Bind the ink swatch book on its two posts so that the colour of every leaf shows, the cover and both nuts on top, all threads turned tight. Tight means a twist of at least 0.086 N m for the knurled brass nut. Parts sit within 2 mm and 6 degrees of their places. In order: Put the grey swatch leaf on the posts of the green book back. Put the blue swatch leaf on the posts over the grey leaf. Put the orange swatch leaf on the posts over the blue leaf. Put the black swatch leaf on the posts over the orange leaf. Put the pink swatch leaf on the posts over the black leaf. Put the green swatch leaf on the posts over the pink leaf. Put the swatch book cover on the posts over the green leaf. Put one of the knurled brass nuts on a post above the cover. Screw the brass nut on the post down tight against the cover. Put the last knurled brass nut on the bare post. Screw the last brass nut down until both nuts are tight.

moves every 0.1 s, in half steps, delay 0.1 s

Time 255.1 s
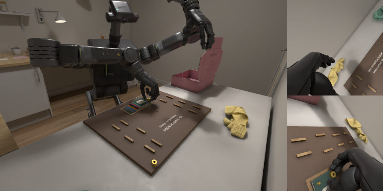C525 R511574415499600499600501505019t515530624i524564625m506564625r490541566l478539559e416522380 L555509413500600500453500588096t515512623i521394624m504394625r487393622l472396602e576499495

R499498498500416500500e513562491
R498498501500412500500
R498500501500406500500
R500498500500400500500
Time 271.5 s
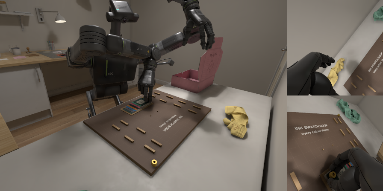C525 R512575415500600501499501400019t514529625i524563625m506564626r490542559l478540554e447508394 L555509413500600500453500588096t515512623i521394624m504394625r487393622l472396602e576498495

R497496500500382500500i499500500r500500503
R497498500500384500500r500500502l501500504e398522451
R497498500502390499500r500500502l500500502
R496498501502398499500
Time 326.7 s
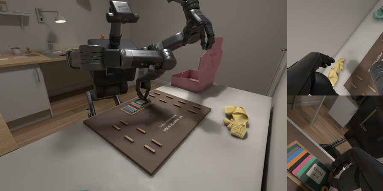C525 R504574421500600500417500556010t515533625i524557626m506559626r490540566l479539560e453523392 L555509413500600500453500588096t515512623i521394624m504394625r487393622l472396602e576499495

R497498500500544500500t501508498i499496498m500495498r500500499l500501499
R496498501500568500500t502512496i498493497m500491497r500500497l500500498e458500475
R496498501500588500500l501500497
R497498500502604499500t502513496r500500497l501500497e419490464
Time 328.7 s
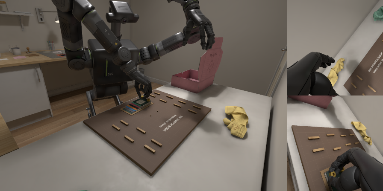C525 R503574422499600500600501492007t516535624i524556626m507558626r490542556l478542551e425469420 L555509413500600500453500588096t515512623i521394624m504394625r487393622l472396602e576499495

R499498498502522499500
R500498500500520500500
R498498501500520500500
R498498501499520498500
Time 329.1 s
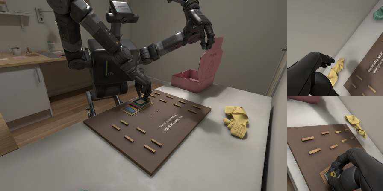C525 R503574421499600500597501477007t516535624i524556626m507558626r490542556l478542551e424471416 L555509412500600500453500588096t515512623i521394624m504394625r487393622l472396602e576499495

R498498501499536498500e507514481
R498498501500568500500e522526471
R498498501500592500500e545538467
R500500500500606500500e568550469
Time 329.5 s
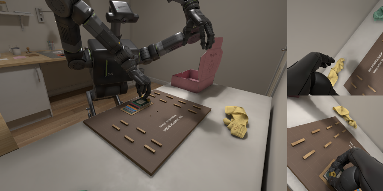C525 R504574422500600500582500443007t516535624i524556626m507558626r490542556l478542551e428476410 L555509412500600500453500588096t515512623i521394624m504394625r487393622l472396602e576499495

R500498500500612500500e583564468
R498498501500612500500e588580467
R498498501500614500500e588594467
R498500501501616502500e583610468
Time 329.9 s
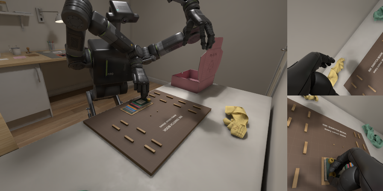C525 R504574422501600500515500401007t515535624i524556626m507558626r490542556l478542551e446492403 L555509413500600500453500588096t515512623i521394624m504394625r487393622l472396602e576499495

R499500498501614502500e570606477
R497502500501614502500
R497500500500606503500e537486540
R496498501498588501500e528412589
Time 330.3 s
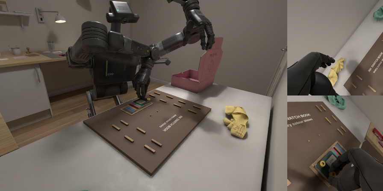C525 R504574421500600501437501422007t515535624i524556625m507557625r490542556l478542551e457504404 L555509412500600500453500588096t515512623i521394624m504394625r487393622l472396602e576499495

R497496500499562498500e519406597
R499496498500532497500
R500498497
hold
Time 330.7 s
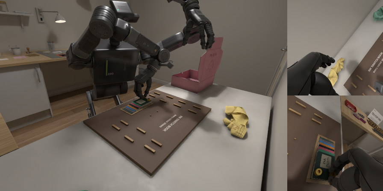C525 R504574422500600500413500451007t515535624i524556625m507557625r490542556l478542551e460492416 L555509413500600500453500588096t515512623i521394624m504394625r487393622l472396602e576499495

hold
Rt500511497i499496499m499494498
R497498500500492500500t500502499i500499499m500499499
R496498501500474500500t500499500i500501500m500501500e494512481
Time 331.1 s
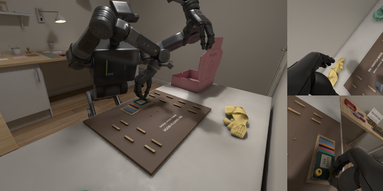C525 R504574421500600500413500451007t515535624i524556626m506558626r490542556l478542551e459492416 L555509413500600500453500588096t515512623i521394624m504394625r487393622l472396602e576499495

R496498501500452500500t500499500i500501500m501502500e488526461
R496498501500422500500t500498500i500502500m500502500e477550433
R496498501500396500500t500498500i500502500m500503500e470576415
R498498501500386497500t500496500i500506500m500505500r500500502l500499501e455566420
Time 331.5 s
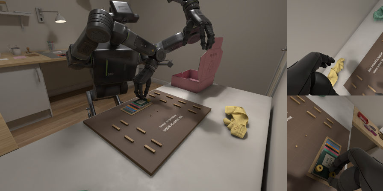C525 R504574421499600501443500418012t516532625i524558626m507560626r490542556l478542551e455501403 L555509412500600500453500588096t515512623i521394624m504394625r487393622l472396602e576498495

R498498501500382497500m500504500l500500503e443514451
R498496501499384498500t500499500r500499506l500499503
R497496503499384498500r500499504l501498506
R496502501500382500500r500500502
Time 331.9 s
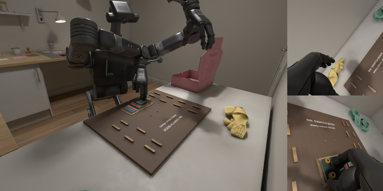C525 R504574421500600501525501403020t515529625i524564626m507564626r490541560l478541554e440504392 L555508413500600500453500588096t515512623i521394624m504394625r487393622l472396602e576498495

R497500497500382500500r500500502l500500503
R499498498500388500500l500500502
R497498500502394499500r500500502
R497498500502404499500r500500502e422538477
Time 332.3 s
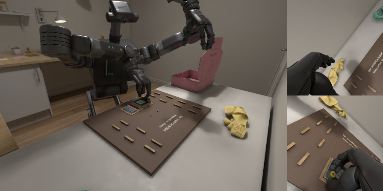C525 R504574421499600500589501455019t516530625i524564626m507564626r490541563l478539558e419513382 L555509412500600500453500588096t515512623i521394624m504394625r487393622l472396602e576499495

R499498498502414499500r500500502l501500501
R500498500502418499500
R500498500502418499500r500499501
R500498497502418499500r500499501e501568486
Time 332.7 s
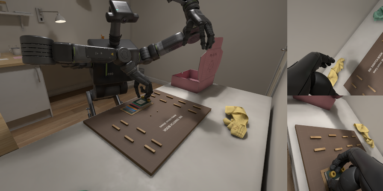C525 R503574421499600500599501517019t516530625i524564626m507564626r490541565l479539560e411520380 L555509413500600500453500588096t515512623i521394624m504394625r487393622l472396602e576499495

R500498500500418500500e524604485
R498500501500408500500e549616493
R497500500500394500500
R498498501499386498500
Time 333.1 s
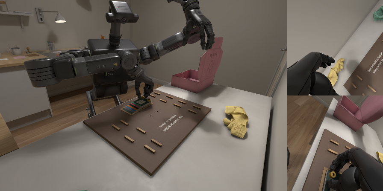C525 R504574421499600500568501573019t516530625i524564626m507564626r490540566l479539560e419540378 L555509412500600500453500588096t515512623i521394624m504394625r487393622l472396602e576499495

R500496503499382498500
R498498501500382500500e600494528
R498500501500382500500e599472534
R500498500497382500500e591436538
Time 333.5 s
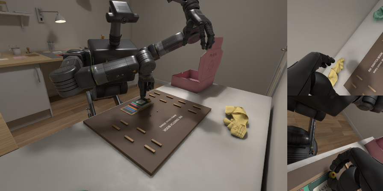C525 R504574421500600501490499599019t516530625i524564626m507564626r490540566l479539560e439540383 L555509412500600500453500588096t515512623i521394624m504394625r487393622l472396602e576499495

R498498501497382500500e583414545
R497496500497402500500e563416543
R497498500500426500500e544442536
R499498498500456500500
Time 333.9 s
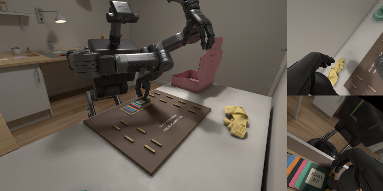C525 R504574421500600500423500564019t516530625i524564626m507564626r490540566l479539560e452524392 L555509413500600500453500588096t515512623i521394624m504394625r487393622l472396602e576499495

hold
R497500500
hold
hold
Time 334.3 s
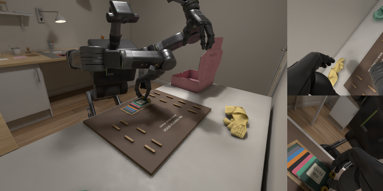C525 R504574421500600500415500553019t516530625i524564626m507564626r490540566l479539560e454524393 L555509412500600500453500588096t515512623i521394624m504394625r487393622l472396602e576499495

hold
Rt499505500i500494500m500495500
R499498498499502498500t499506500m500494500e501496502
R499498498499504498500t500506500i500493500m500494500e498494501
R497498500500506500500t500506500i500493500
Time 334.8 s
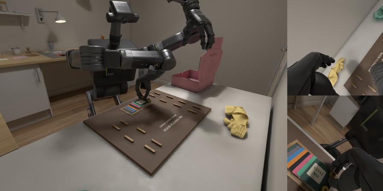C525 R504574421500600499416501554011t515534625i524559626m507560626r490540566l479539560e453523393 L555509412500600500453500588096t515512623i521394624m504394625r487393622l472396602e576499495

R497498500500512500500t501504499i499497499m499497499
R497498500500522500500t501510496i499496497m499494497r500500498l500500498
R497498500500544500500t502512495i498496497m499493496r500500497
R497498500500566500500i499495498l501500497e458498475
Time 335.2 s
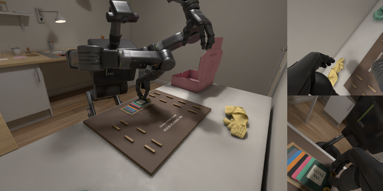C525 R504574421500600499427500569008t515536624i524557625m506559626r490540564l478539558e451524391 L555509412500600500453500588096t515512623i521394624m504394625r487393622l472396602e576499495

R496498501500590500500r500500497
R496496501499604498500t501512496i499494498m500492497r500500497l501501497e416488463
R496496501500612497500t501514496i498493498
R496496501500614497500t501514495m500491496r500500497l500500498e401474474
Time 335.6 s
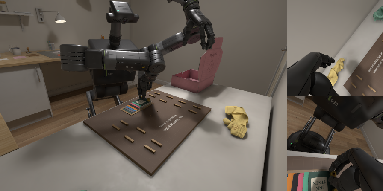C525 R504574421500600499491501600007t515536624i524556625m506559626r490540561l479540555e434521384 L555508412500600500453500588096t515512623i521394624m504394625r487393622l472396602e576499495

R496498501502616499500r500501497l500500498
R498498501500614500500l500500498e412444499
R498498501499610498500
R498496501499606498500i499493497r500501498l500501498e449398536
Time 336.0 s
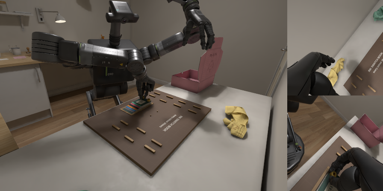C525 R503575421498600499568502574007t514536624i523557626m506559625r490541558l479540553e417510383 L555509412500600500453500588096t515512623i521394624m504394625r487393622l472396602e576499495

R498496501500594497500e482376562
R500498503500584497500
R498498504500578500500r500501499l500501499
R500496503500558500500
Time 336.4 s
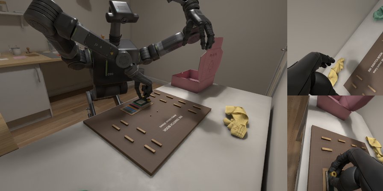C525 R503575421499600500598501519006t513536624i524556625m506559625r490542556l478541551e418480403 L555509412500600500453500588096t515512623i521394624m504394625r487393622l472396602e576499495

R500496500499534498500
R499496498499524498500e532462565
R496496498500520500500t504515495r499501500e522478544
R496500501501518502500e512490524
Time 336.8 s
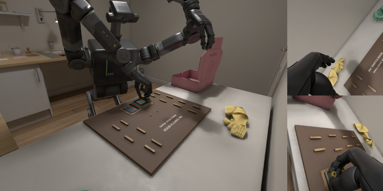C525 R503574421499600500600501498006t513536624i524556625m506559625r490542556l478542551e426469420 L555509412500600500453500588096t515512623i521394624m504394625r487393622l472396602e576499495

R497500503501520502500e504500505
R498498501500520500500e494508484
R498496501500520497500e491512474
R498498501500520497500
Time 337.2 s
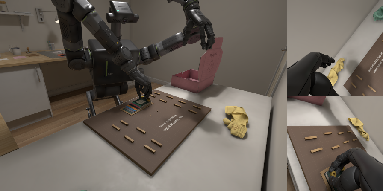C525 R503574421499600500599501484006t514537624i524556625m506559625r489543556l478542551e425470418 L555509412500600500453500588096t515512623i521394624m504394625r487393622l472396602e576499495

R498498501500520500500
R498498501500520500500
R498498501500528500500
R498498501500558500500e518516484
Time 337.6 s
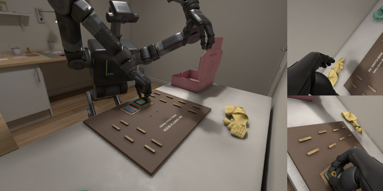C525 R504574422499600501595501467006t514537624i524556625m506559625r489543556l478542551e425472416 L555509413500600500453500588096t515512623i521394624m504394625r487393622l472396602e576499495

R500498500500590500500e539532472
R500498500500608500500e561546464
R500498500500614500500e578560465
R500500500498614501500e586574466
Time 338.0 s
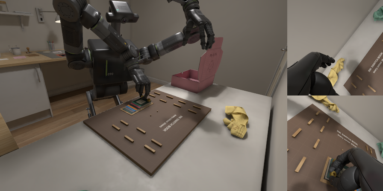C525 R504574422500600501548501412006t514537624i524556625m506559625r489543556l478542551e436480409 L555509413500600500453500588096t515512623i521394624m504394625r487393622l472396602e576499495

R497500500498612501500e585590464
R497498500500614500500e581606463
R497500500500614500500t505514495e571608469
R497500500500616500500e560582491
